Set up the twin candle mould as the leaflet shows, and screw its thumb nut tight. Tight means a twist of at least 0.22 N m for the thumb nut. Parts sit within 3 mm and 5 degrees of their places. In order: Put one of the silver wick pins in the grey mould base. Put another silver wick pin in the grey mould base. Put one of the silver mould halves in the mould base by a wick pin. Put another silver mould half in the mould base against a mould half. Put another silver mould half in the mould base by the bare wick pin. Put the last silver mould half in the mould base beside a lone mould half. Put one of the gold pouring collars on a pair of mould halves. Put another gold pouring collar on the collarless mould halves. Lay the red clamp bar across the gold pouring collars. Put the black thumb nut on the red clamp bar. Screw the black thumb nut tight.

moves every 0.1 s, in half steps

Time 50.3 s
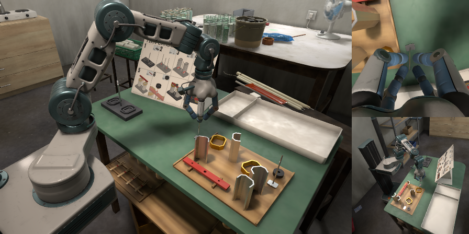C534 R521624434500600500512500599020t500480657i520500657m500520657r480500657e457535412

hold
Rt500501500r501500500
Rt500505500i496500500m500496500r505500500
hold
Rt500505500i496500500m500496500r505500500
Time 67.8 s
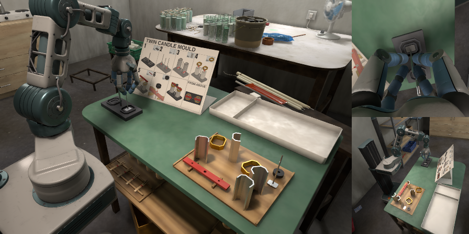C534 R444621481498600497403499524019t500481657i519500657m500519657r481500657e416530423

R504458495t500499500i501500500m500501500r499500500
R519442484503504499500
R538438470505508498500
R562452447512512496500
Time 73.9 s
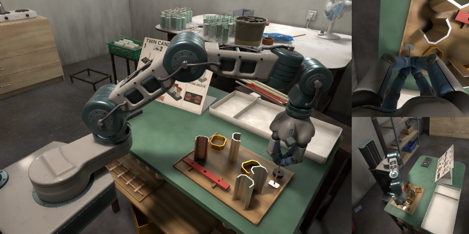C534 R575622373500600500472500596000t500491657i508500657m500509658r491500657e504548381

R500474500
R500466500t500512493r519500488
R500464500e498498499
R500472500m500481487e500502500
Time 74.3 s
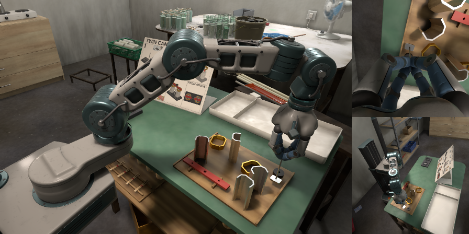C534 R575616373500600500472500596000t500491657i508500657m500509658r491500657e503547381

R500482500
hold
R500498500
hold
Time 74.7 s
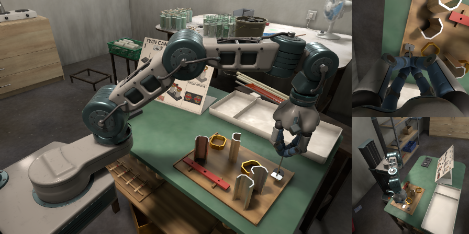C534 R575614373500600500472500596000t500491657i508500657m500509657r491500657e503547381

hold
R500478500500498500500
R498456499500494500500
R492432503500490500500
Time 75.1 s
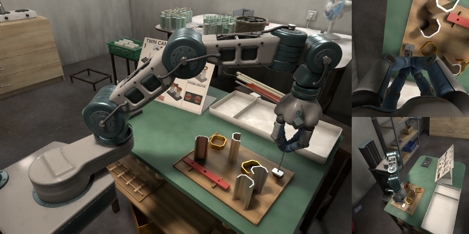C534 R575607373500600500470500595000t500491657i508500657m500509657r491500657e503546380

R482418512500486500500e488468493
R457420532499482502500e462450502
R430436552499480502500e432438520
R408464569500478500500e408438541
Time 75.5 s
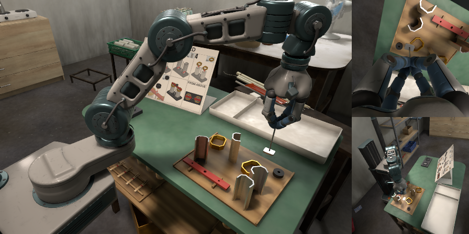C534 R564593381500600500457500590000t500491657i508500657m500509657r491500657e495537382

R399488574499476502500
R398502573499474502500
R398508571499474502500
R398510573499474502500
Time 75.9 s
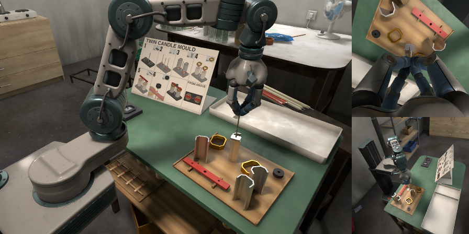C534 R542593397500600500441500581000t500491657i508500657m500509657r491500657e473527391

R399510574499472502500
R399510574499470502500
R400510572501470503500
R399510574501470503500
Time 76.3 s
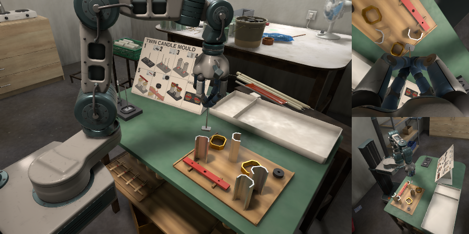C534 R521596412500600500425500566000t500491657i508500657m500509657r491500657e453523397

R402508573499470502500
R400508572499470502500
R400510572499470502500e429498510
R400510572501468503500
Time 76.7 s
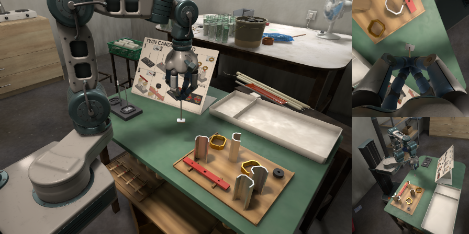C534 R500598427500600499412500548000t500491657i508500657m500509657r491500657e437522399

R399510574501468503500
R402510573499468502500
R402510573499470502500
R400510572501470503500i480500487m500481488
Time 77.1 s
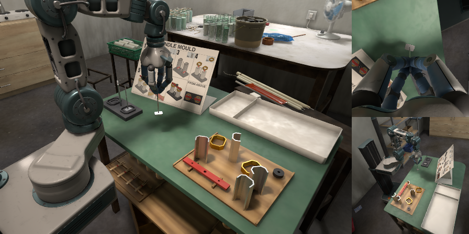C534 R479600443499600499404499527000t500491657i508500657m500509657r491500657e425522398

R400510572501470503500
R400508572501470503500
R400510572501470503500e473500515
R402510573502472501500
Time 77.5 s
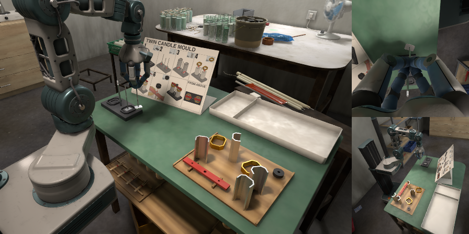C534 R457602458498600499400498505000t500491657i508500657m500509657r491500657e419522400

R399510574502474501500
R399510574502474501500
R402510573501474503500
R401512575501476503500
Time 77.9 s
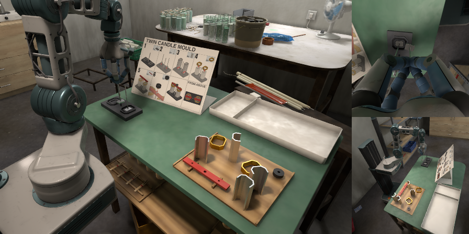C534 R436604474498600498401498486000t500491657i508500657m500509657r491500657e416523407

R404514578502476501500
R417522583502478501500
R439530588501482503500
R477536579503486503500
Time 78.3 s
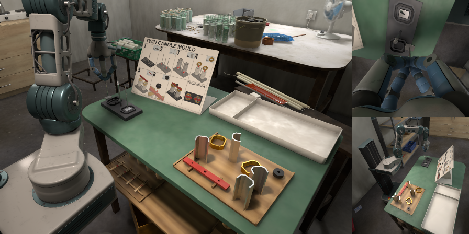C534 R420610491498600498404497471000t500491657i508500657m500509657r491500657e413527421

R509538564504490501500e509526559
R524530542502494501500
R522520526
R519510512
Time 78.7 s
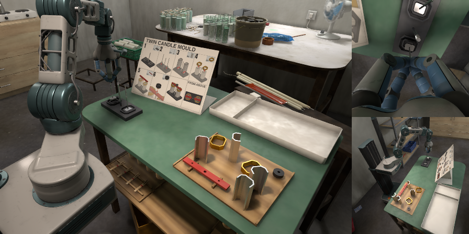C534 R423615500497600498406497467000t500491657i508500657m500509657r491500657e416531431

R509502504
R502498501503500499500
hold
hold
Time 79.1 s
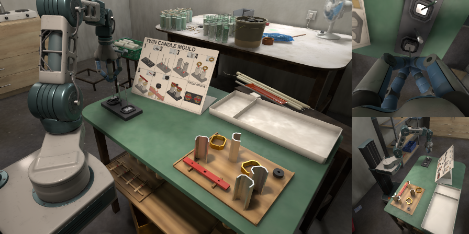C534 R424615500498600499405498467000t500491657i508500657m500509657r491500657e416531431

R501502498
R501506498
R501510498
R501512498
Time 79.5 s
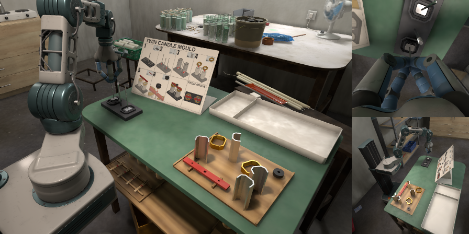C534 R424617500498600499405498467000t500491657i508500657m500509657r491500657e416531432

R500512500
R500510500
R500510500
R500510500
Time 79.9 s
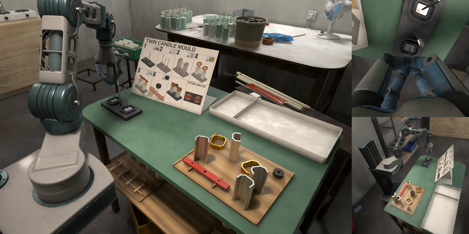C534 R424619500498600499405498467000t500491657i508500657m500509657r491500657e416532432

R500508500
R500504500t500511494m501481489
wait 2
Rt500507496i486500492m500487493r513500493
Rt500502499i497500498m500497498r503500498
Rt500498500i502500500m500502500r498500500
Rt500496500i503500500m500504500r496500500
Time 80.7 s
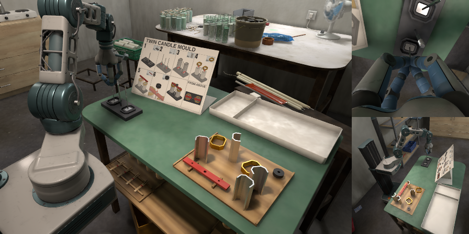C534 R424620500498600499405498467002t500490657i510500658m500511658r489500658e416532432

Rt500493500i507500500m500507500r494500500
Rt500491500i510500499m500509499r492500499
Rt500495501i507500500m500506500r494500500
hold
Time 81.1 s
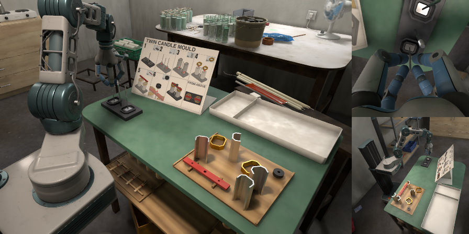C534 R424620500498600499405498467018t500482657i518500657m500518657r482500657e416532433

R500496500
R500488500
R500476500
R500464500
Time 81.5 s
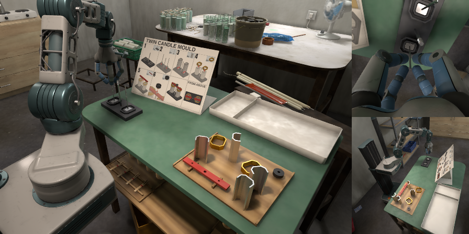C534 R424617500498600499405498467018t500482658i519500657m500519658r481500657e416532432

R500460500
R500466500
R502476501
R502488501
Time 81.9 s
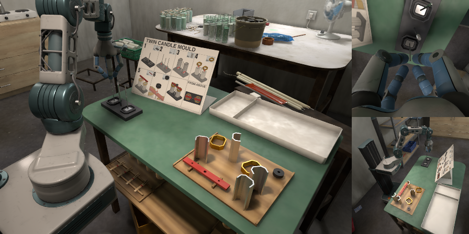C534 R424610500498600499406498467018t500482658i519500657m500519658r481500657e416531430

hold
hold
Rt500498500i502500501m500501500r498500501
Rt500485505i516500505m500515505r485500505
Rt500459507i560500505m500540507r440500505
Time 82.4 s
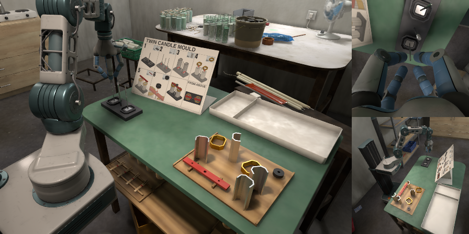C534 R424610500498600499405498467034t500473661i527500661m500526660r473500660e416531430

Rt500446504i584500492m500561503r416500493
Rt500450497i580500480m500560495r419500481
Rt500462492i550500479
Rm500520494r476500485
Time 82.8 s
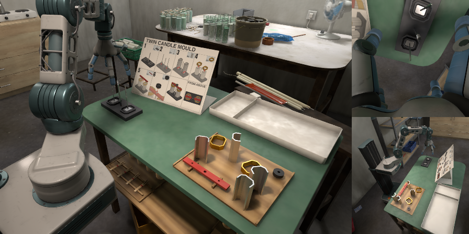C534 R424610500498600499405498467158t500412659i613500647m500589659r387500647e416531430

Ri511500492r490500492
Ri509500493r493500494
R504496495t500508500i507500494m500492500r493500494
R518488488503502499500t500512500m500489500
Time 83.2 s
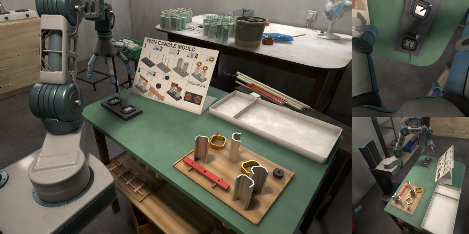C534 R424610499498600499405498467158t500412658i623500639m500589658r378500640e416530430

R537482476507504499500t500512500m500489500
R561486460512506498500t500511499m500490499
R579492448520510497500t500511500m500490500
R594498438530514495500t500512500m500490500e497472404
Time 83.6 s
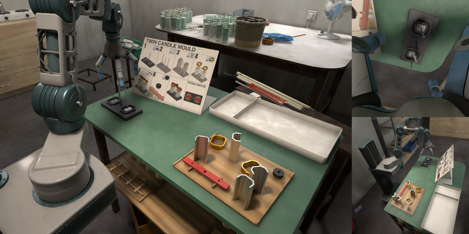C534 R438607491500599512404503473130t500427657i624500638m500575658r376500638e419526419

R600498432539516490500t500513500m500489500
R601498430540516486500t500512500m500489500
R604500429536518484500t500512500m500489500
R606502428529520486500t500512500m500489500
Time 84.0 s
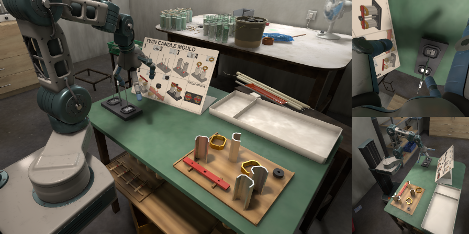C534 R461607477512592538402518488101t500442658i624500638m500563658r376500638e416522398

R604502427520520487500t500512500m500489500
R604502423508522490500t500512500m500489500
R600502417498522495500t500512500m500488500
R592500410494522498500t500505500m500488500e505502504
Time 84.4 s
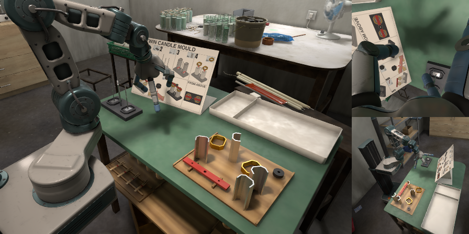C534 R482607460523589540403524504073t500458658i624500638m500550658r376500638e415523392

R584500402492522499500t500505500m500487500
R576500397488524502500t500504499m500495499
R570500394483522506500t500501500m500498499
R568498394475520514500t500503499m500494498
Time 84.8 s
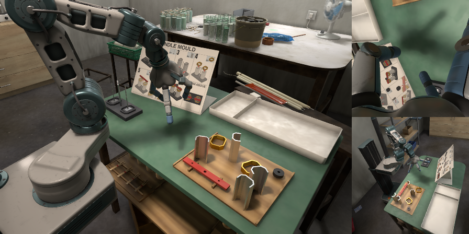C534 R498607438526592528404522517062t500461657i624500638m500542657r376500638e418524394

R566498395468520522500t500500501m500499500
R565500397463520528500t500503499m500495499r501500500
R563504400463518533500t500500501m500501501r501500500
R563508402468516530500t500504499i499500501m500495499r501500501
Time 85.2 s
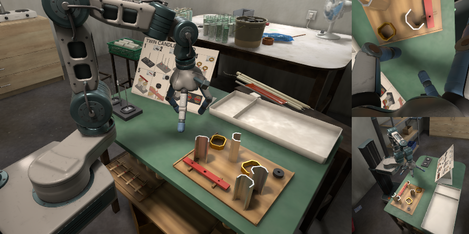C534 R511608415508600501404508527057t500462657i624500638m500538657r377500638e436522396

R559516407474514526500t500499501i499500500m500500501r499500499
R545530425482510519500t500499500i500500499
R531542450490508509500i501500499
R516540476495504502500m500501500
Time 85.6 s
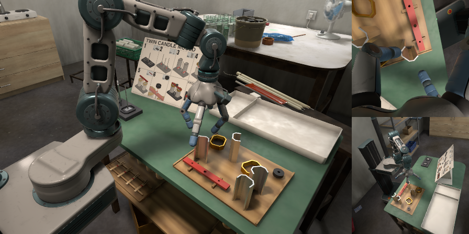C534 R520615401496600491406500533057t500462657i624500638m500538658r376500638e455524397

R506530491
R500516500
hold
hold
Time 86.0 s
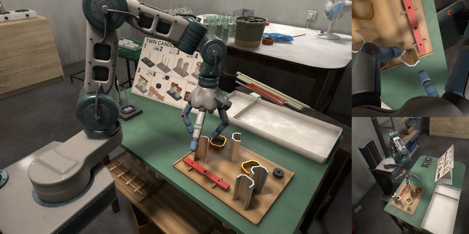C534 R520617401497599490406500533058t500462657i625500638m500538657r376500638e457524397

R500512500
R500524500
R500534500
R500536500
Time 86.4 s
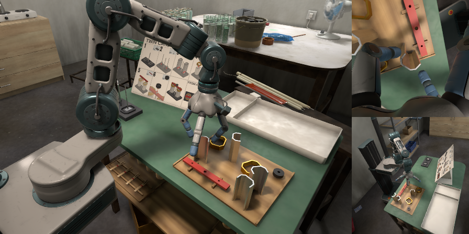C534 R520623401497599490406500533058t500462657i625500638m500538657r376500638e459525397

R500532500
R500522500
R500512500
hold
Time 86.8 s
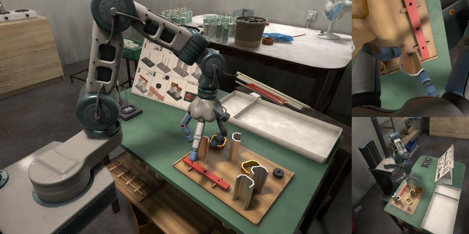C534 R520627401497599490406500533058t500462657i624500638m500538657r376500638e461525398

hold
Rt500505500m500495500
hold
Rt500505500
Rt500505500m500495500
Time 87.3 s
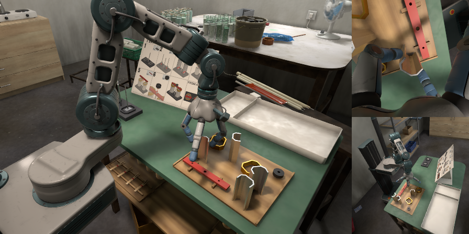C534 R520627401497599490406500533049t500467657i624500638m500534657r376500638e461525398

Rt500505500m500495500
Rt500505500m500495500
Rt500502499i499500501m500496499r500500501
Rt500508497i495500504m500487495r502500502
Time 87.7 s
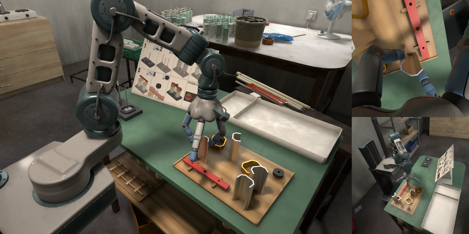C534 R520627401497599490406500533043t500470658i624500638m500532658r376500638e461525398

Rt500513494i493500506m500479491r506500505
Rt500515493i493500506m500477489r507500506
R501498498t500515494i493500505m500477490r507500505
R501490498i493500505r507500505
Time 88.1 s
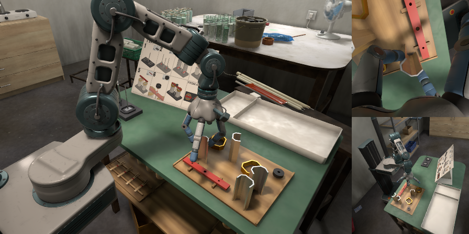C534 R520627401497599490406500533040t500471657i615500645m500531657r383500644e461525398

R500478500i493500505m500476489r507500505
R500468500i493500505r507500505
R500464500i493500505r507500505
R500468500i493500504r507500504
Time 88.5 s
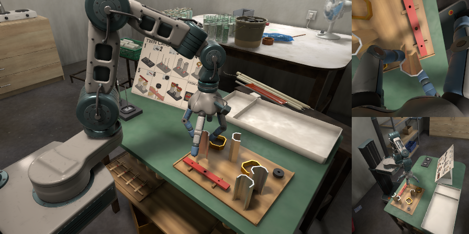C534 R520620401497599490406501533040t500471657i607500651m500531657r392500650e459524397

R500476500i493500504r507500504e490500504
R500486500i494500503r508500504
Ri494500503
Ri495500502r505500503
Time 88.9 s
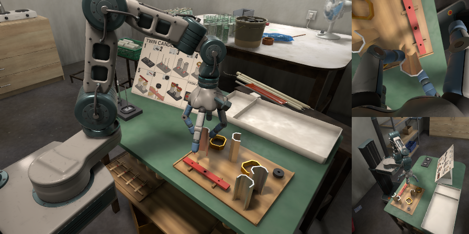C534 R520618401497599490406500533040t500471657i600500655m500531657r399500654e457524398

hold
hold
R490490513
R477484530500504500500
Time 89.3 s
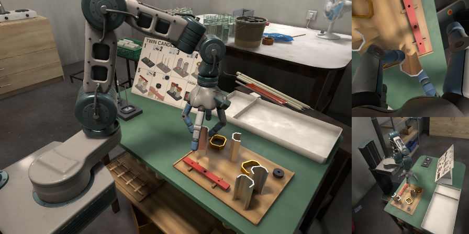C534 R519617402497599490406500534040t500471657i597500655m500531657r402500655e456524398

R460484551500506500500
R447490567500510500500
R437494583502512501500
R428498594502514501500
